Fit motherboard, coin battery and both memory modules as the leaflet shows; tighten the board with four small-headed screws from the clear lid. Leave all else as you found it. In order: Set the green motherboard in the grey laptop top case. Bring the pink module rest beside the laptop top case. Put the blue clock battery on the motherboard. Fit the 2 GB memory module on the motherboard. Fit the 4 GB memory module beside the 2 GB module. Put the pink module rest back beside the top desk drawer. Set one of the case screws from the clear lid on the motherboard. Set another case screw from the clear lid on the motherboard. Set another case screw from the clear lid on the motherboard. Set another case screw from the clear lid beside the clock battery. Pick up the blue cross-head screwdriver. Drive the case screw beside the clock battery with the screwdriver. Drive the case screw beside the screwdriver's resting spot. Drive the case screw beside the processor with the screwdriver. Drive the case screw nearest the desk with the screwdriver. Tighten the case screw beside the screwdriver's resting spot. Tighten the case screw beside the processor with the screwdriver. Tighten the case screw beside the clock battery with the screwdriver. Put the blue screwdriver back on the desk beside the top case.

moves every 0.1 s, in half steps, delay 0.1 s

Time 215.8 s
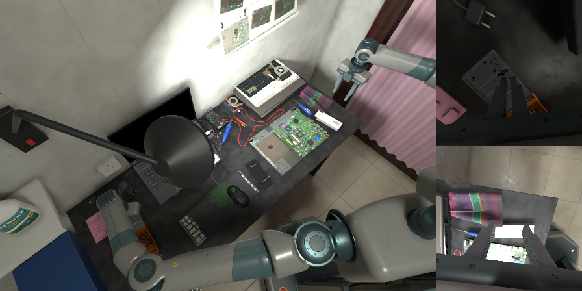C562 R639750444500600500563500423056e706682392 L395783310500600500600500507009e448687249

hold
L502496498500498500500
hold
hold
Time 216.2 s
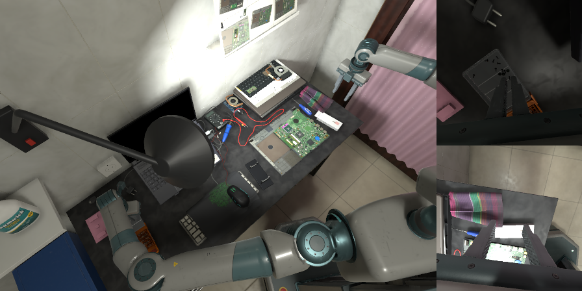C562 R639750444500600500563500423056e706682392 L395783310501600500599499515009e448687250

hold
hold
L504498499500500502497
hold
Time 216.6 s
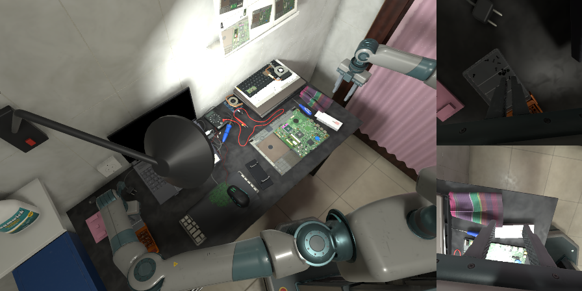C562 R639750444500600500563500423056e706682392 L395783310501600500599499515009e448687250

hold
L502496498
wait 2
L501492496
L499488492500498500500
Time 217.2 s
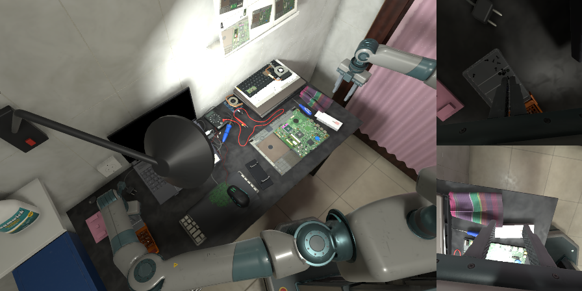C562 R639750444500600500563500423056e706682392 L395783310500600500599500515004e448687249

L495486481500496500500
L488488468500492500500
L485496462500490500500
L488504464500490500500
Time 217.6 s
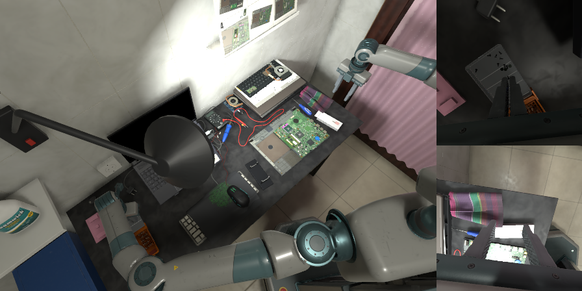C562 R639750444500600500563500423056e706682392 L394782308500600500599500517004e448687247

L492508477
L498506488500496500506
L501502496
hold
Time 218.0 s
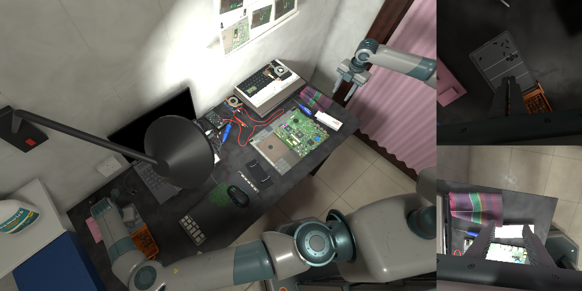C562 R639750444500600500563500423056e706682392 L392783303500600500598500522010e449688245

hold
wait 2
L502490500
L500482500500500500508e502504500
L501470506e502506500
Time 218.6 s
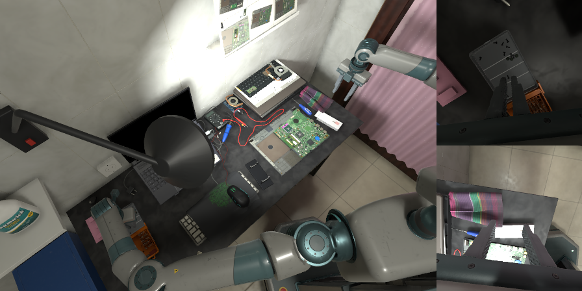C562 R639750444500600500563500423056e706682392 L392783303500600500598500522010e449688245

L500462510500500500524
L499460516
L499468516
L500480512
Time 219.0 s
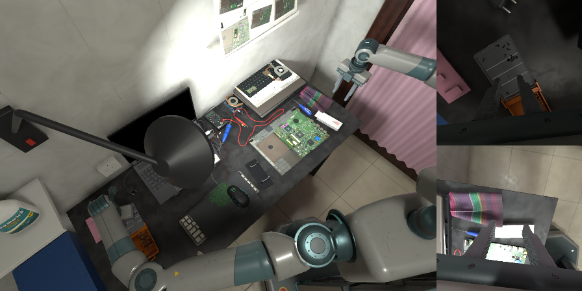C562 R639750444500600500563500423056e706682392 L391778304500600500598500522034e449688245

L501490506
hold
hold
L502498498507498503500
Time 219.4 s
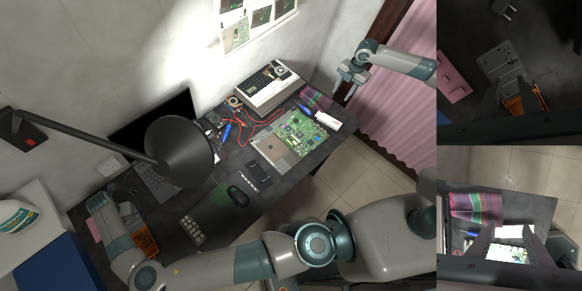C562 R639750444500600500563500423056e706682392 L391775306500600500598500522034e449688246

L502498500514496508492
L500498500527492514500
L500498500540488518494
L500498500548484520500
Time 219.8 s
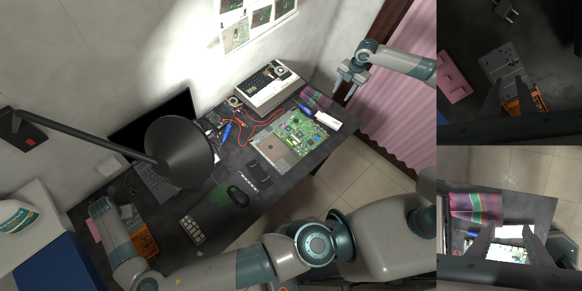C562 R639750444500600500564500423056e706682392 L391776307495599510597503525020e450690240

L502494502554482521494e554556387
L502492502556484519500
L502494502556484519495
L502496500554486517500
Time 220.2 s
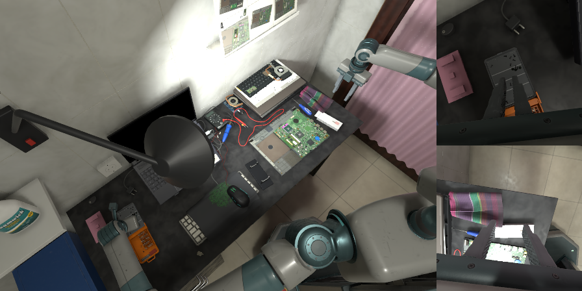C562 R639750444500600500563500423056e706681392 L391775307480590539593504536008e459698220

L502500500549488514500
L502508500538492510500
L502518500528494507500
L502520500
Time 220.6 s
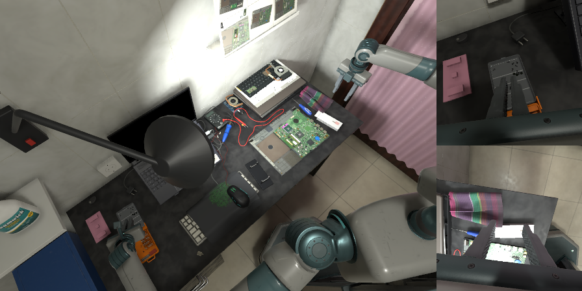C562 R639750444500600500563500423056e706681392 L391776307470574560590501544009e470710208

L502518500
L502508500
hold
hold
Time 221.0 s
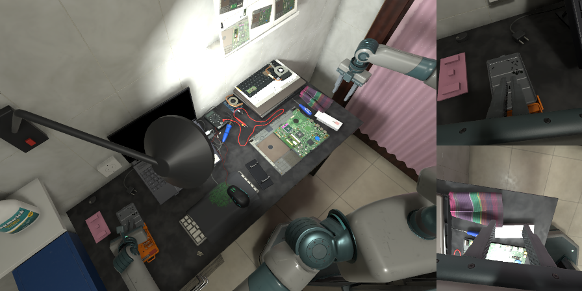C562 R639750444500600500563500423056e706681392 L391779307468571563589500545009e472714207

hold
L502502498
L502506498
L502508498
L499506496
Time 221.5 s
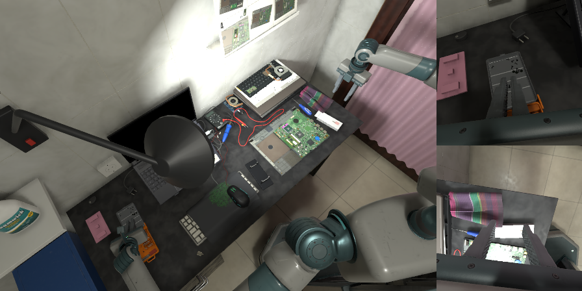C562 R639750444500600500563500423056e706681392 L391780307469571563589500545009e472715207

hold
L502500498
hold
hold
L502500498500500500497
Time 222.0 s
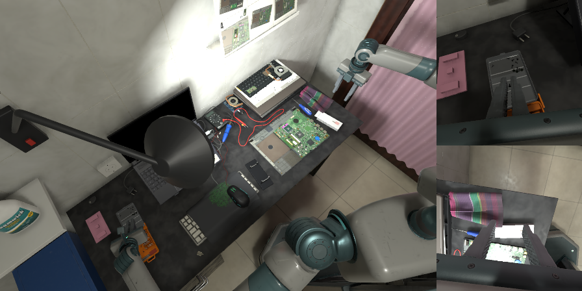C562 R639750444500600500563500423056e706681392 L390781307468571563589500545009e473715207

hold
hold
hold
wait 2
L502494500e500504500
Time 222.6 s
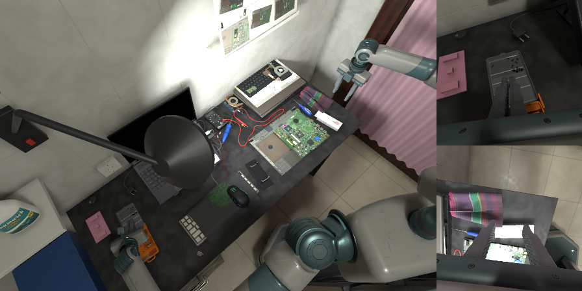C562 R639750444500600500563500423056e706681392 L391781307468571563589500545004e473715207

L504486499
L510470498
L520452497
L544440495
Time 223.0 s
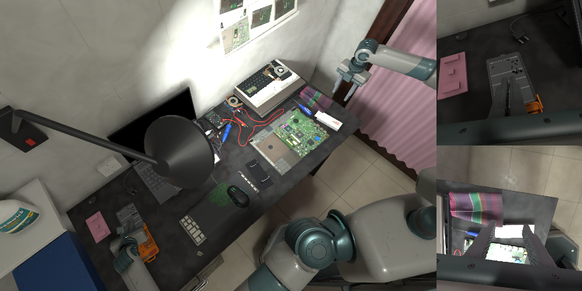C562 R638750444500600500564500423056e706682392 L391778307468571563589500545004e473715206

L567430490e529472454
L587426489e540474447
L600424493500504500500e542478448
L610436503496512499500e530472460
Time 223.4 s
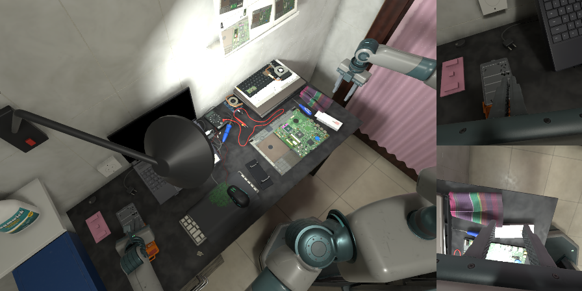C562 R639750444500600500563500423056e706682392 L403766305468571563589500545004e478710198

L617452519491520497500e514468475
L624470536489532496500e497468492
L628484547487542496500e481470509
R495500495498500500500 L631490555487548496500e471474521
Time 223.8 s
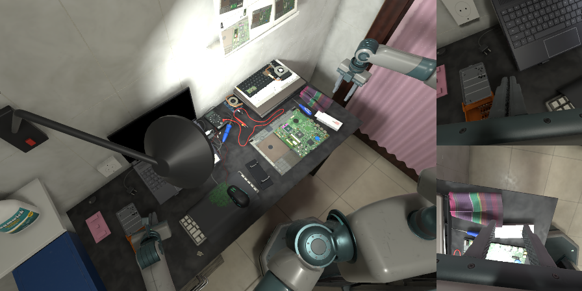C562 R639750444500600500563500423056e706682392 L424758309477575562595502533004e482705193

R490500490496500503495 L633492556489550494500e464472528
R478502479495500507500 L634490558491552493500e461480533
R471504473492500512497 L635492556495552493500e458482542
R462506466490500514500 L635490556497552494500e457492548
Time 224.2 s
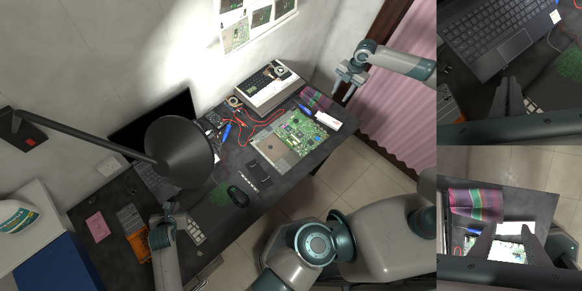C562 R636750442497600498564500423049e705682392 L447757319498579561600500503004e476700196

R459506464488500514496 L633490556499552494500e454490552
R455504463488500514500 L633488556503552493500e453492559
R457504465488500514496 L633490556505550493500e452492563
R457506463489500516500 L633488556509550492500e453496567
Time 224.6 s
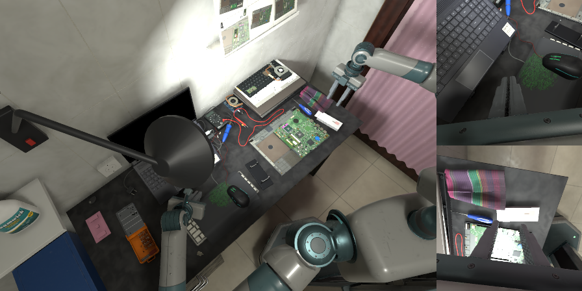C562 R628752436489599491563500423041e705685392 L471756330520579558596497471004e469698205

R457504463489500516497 L633488554511550492500e452496575
R457504463489500516500 L633484554514548489500e453494581
R457504463488500514496 L631484555516548489500e452490585
R457504463488500514500 L629484555519546491500e451484596
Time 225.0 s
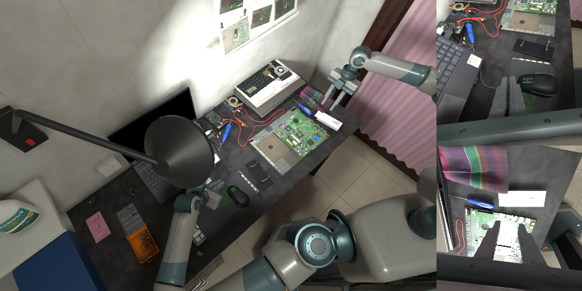C562 R620753430480597484563500423034e704688392 L495754340540574554582496444004e460697217

R457502465489500516497 L627486555519542491500e450468610
R457504465489500516500 L624488560517532493500e450452624
R459504464486500515496 L619490565513522494500e455446640
R457504465488500514500 L614492572510512496500
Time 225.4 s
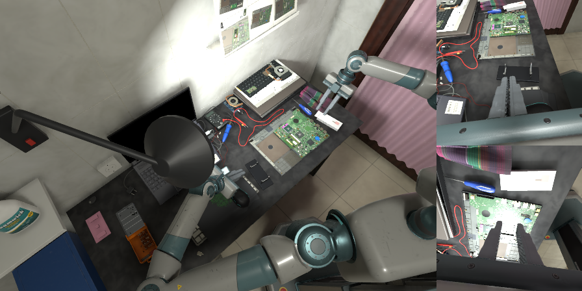C562 R612754423471593477563500423027e703692392 L517752351556567549566499425004e452692236

R457504463489500516496 L609496577
R457504463489500516500 L607496579
R457502463489500516497 L607496579
R457502465488500514500 L609494579
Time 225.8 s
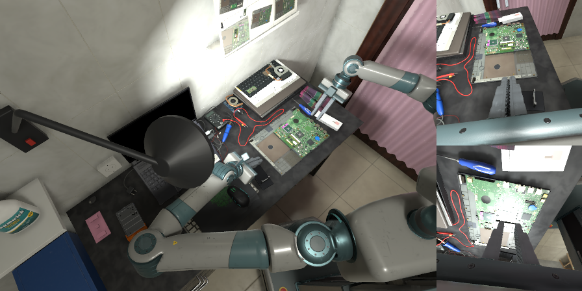C562 R604755417463588470563501423020e702697392 L536752364559565548563500423004e446684264

R459502462488500514494 L609494579
R457502463486500515500 L607494581
R457502465489500516500 L607496581
R459502464490500514500 L607496581
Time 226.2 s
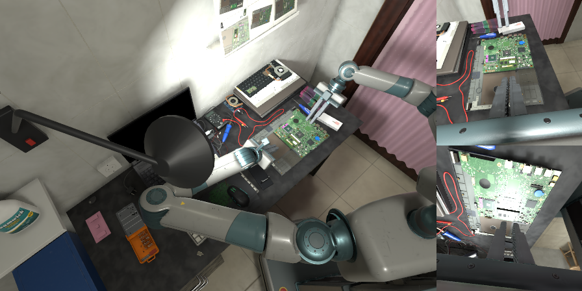C562 R596756411456582464564500423014e699702392 L555752379559565548563500422004e449682295

R460500466492500512500 L605496581
R462500466493500507500 L603494580
R464500466 L596494575
R469498471e482502503 L575496558e559512593
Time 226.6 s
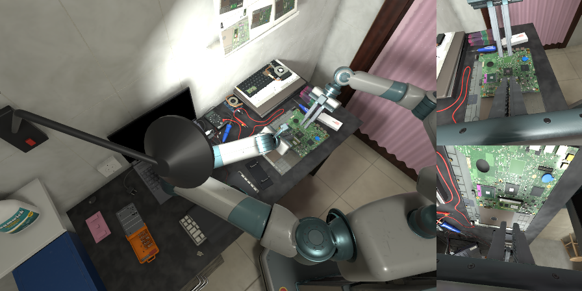C562 R588756405451577460564500423014e697707392 L574752393559565548563500422004e459687321

R478498477e487496504 L553496540
R487498486e489496504 L528496522
Re494502501
hold
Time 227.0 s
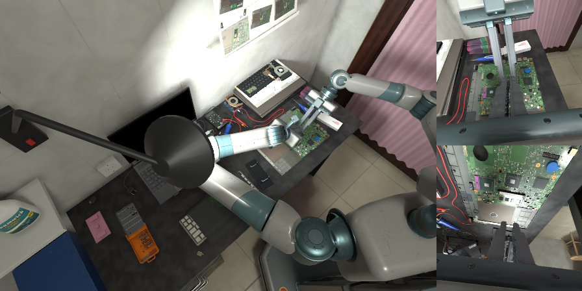C562 R584756402450577459563500423014e695707392 L583751400559564549563500423004e467688334

L502500498
hold
hold
hold
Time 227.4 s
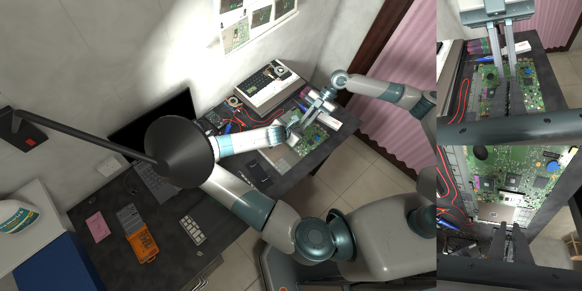C562 R584756402450577459563500423014e695707392 L583751400559564549564500423004e468689334

hold
L500500498
hold
hold
L502498498
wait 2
R502496498
R499494496
R499494494
R497494494500500502500
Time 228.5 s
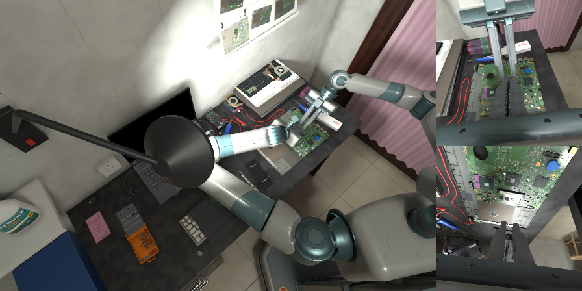C562 R584756401450577459563500423014e695707392 L583752400559564549564500423004e468689334

hold
hold
R502498498
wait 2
R501498496
R501498496500500498500
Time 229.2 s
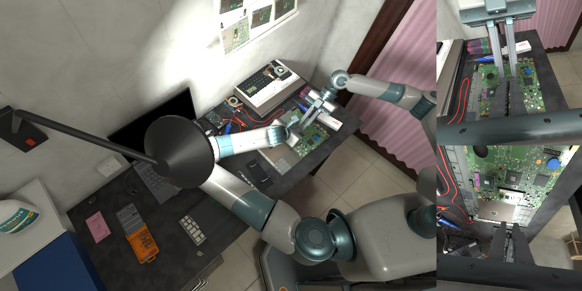C562 R584756401450576459563501423014e695707392 L583751400559564549564500423004e468689334

hold
hold
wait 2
R500498500
hold
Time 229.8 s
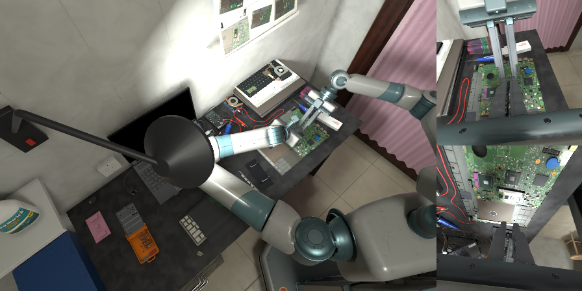C562 R584756401451577459563500423014e695707392 L583752400559564549564500423004e468689334

hold
hold
R502498498500500500497
hold
R502498498500500500497
